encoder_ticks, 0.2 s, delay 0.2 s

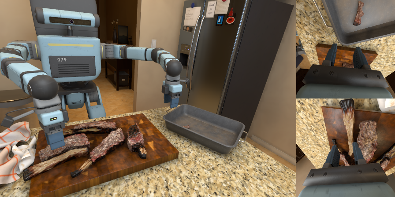R joints 92 1 -100 26 -83 75 -80, 882 -121 1037, 22 6 -97, -94 -25 -23, 38. L joints 94 35 -95 58 91 -91 -68, 779 383 1061, 0 5 -100, 100 -1 0, 46. Torso joints 289. Camera 1390 -77 1386, -81 44 -38, 45 89 7
3097,2065,915,2342,1108,2897,1134,38,3123,2449,971,2712,3087,1007,1277,46,289

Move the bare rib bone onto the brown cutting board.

3083,2062,908,2341,1099,2876,1155,38,3123,2449,971,2712,3087,1007,1277,46,290
